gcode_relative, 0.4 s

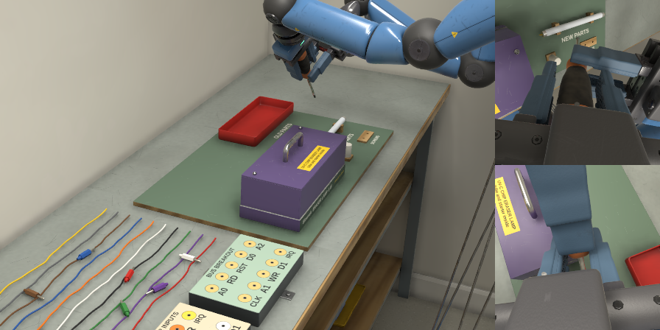R 489 -278 250, 61 45 -65, 71 -68 19, 26. L 501 -260 273, -33 -54 -78, -62 -50 61, 45. Base. Camera 788 1435 873, -9 -89 -45, -100 8 2

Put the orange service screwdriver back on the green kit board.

T1 G91 G1 X-1.7 Y-3.1 Z-4.4 A0.0 B0.0 C0.0 S0.0
T2 G91 G1 X2.4 Y3.4 Z5.1 A0.0 B0.0 C0.0 S49.8
